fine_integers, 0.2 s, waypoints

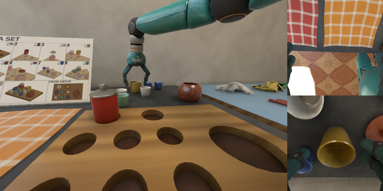R 696 -20 861, 25 3 -97, -10 99 0, 81, tips 0 -49 145, 12 48 147, -12 48 147. L 300 367 1068, 0 0 -100, 0 -100 0, 126, tips 0 75 145, 12 -74 147, -12 -74 147. Base. Head -6 17. Camera 187 -9 942, 95 -10 -29, -10 -100 0
69568,-2033,86119,-1505,28859,232,8052,0,-4938,14532,1152,4802,14665,-1151,4847,14663,29993,36719,106847,-31394,-13,-35,12610,0,7511,14546,1152,-7405,14655,-1151,-7405,14655,0,0,0,-997,2990

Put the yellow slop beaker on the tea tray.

69779,-1952,85519,-1519,28840,236,8060,0,-4935,14538,1152,4853,14600,-1152,4843,14670,29997,36720,106832,-31395,-13,-32,12610,0,7511,14546,1152,-7405,14655,-1151,-7405,14655,-4,-5,0,-1000,3004
